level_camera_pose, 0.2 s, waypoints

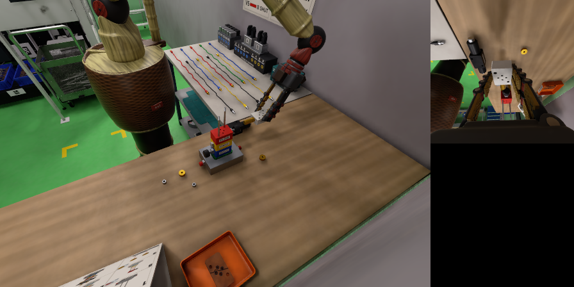R 189 482 598, -43 87 -23, 46 -1 -89, 45. Base. Camera 650, 0 74 67, 100 0 0
R547621399457587477546499411045 B500500500

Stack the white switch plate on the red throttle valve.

R542607397456587477546500411034
